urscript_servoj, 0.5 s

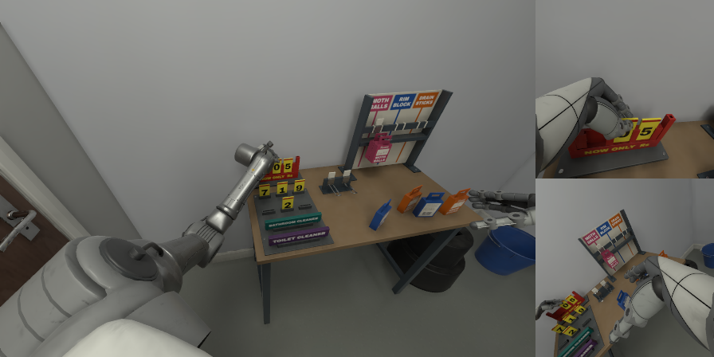R joints 34 37 -1 98 -110 69 -127, 661 -151 306, 2 86 -50, 99 -9 -10, 104, tips 9 -10 133, 25 112 135, 7 113 135, -11 113 131. L joints 27 27 6 82 14 -53 67, 792 484 123, 60 -39 -70, -60 -80 -7, 0, tips 17 -42 133, 24 -58 135, 7 -58 135, -12 -66 132. Torso joints 725. Base. Head 36 39. Camera 125 51 649, 63 46 -63, 59 -81 0
servoj([0.5982, 0.6536, -0.0245, 1.7129, -1.9133, 1.2116, -2.2147]) # right
rq_move(0) # right
set_thumb([0.009, -0.010, 0.133]) # right
set_index([0.025, 0.112, 0.135]) # right
set_middle([0.007, 0.113, 0.135]) # right
set_ring([-0.011, 0.113, 0.131]) # right
servoj([0.4786, 0.4737, 0.1120, 1.4255, 0.2511, -0.9274, 1.1756]) # left
rq_move(255) # left
set_thumb([0.017, -0.042, 0.133]) # left
set_index([0.024, -0.058, 0.135]) # left
set_middle([0.007, -0.058, 0.135]) # left
set_ring([-0.012, -0.066, 0.132]) # left
set_torso([0.725])
set_base([0.000, 0.000, 0.0000])
set_head([0.6254, 0.6733])

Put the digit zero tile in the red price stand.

servoj([0.5995, 0.6526, -0.0255, 1.7097, -1.9137, 1.2112, -2.2160]) # right
servoj([0.4803, 0.4718, 0.1112, 1.4117, 0.2504, -0.9167, 1.1730]) # left
set_thumb([0.017, -0.043, 0.133]) # left
set_index([0.024, -0.059, 0.135]) # left
set_middle([0.007, -0.058, 0.136]) # left
set_ring([-0.012, -0.067, 0.132]) # left
